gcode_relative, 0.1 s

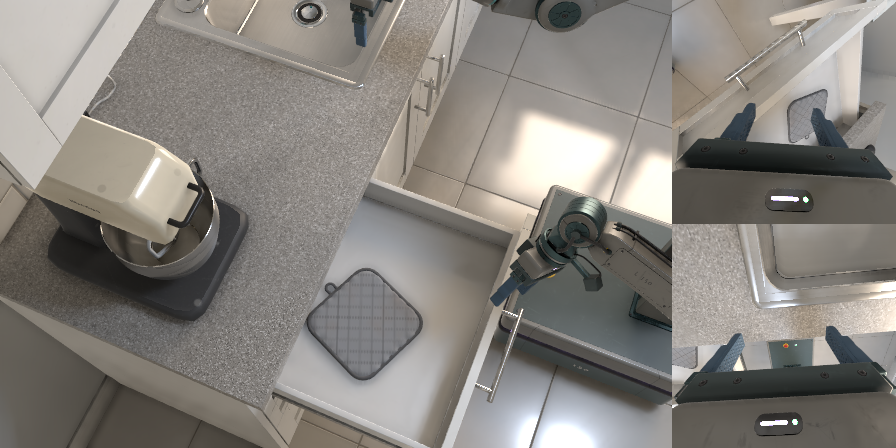R 719 15 1071, -1 0 -100, 0 -100 0, 110. L 286 398 921, 31 48 -82, 46 68 57, 74. Camera 342 924 2315, 20 -35 -92, -92 -40 -5

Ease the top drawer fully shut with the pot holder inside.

T2 G91 G1 X-15.9 Y-1.9 Z-16.5 A-1.1 B0.8 C-0.8 S74.5
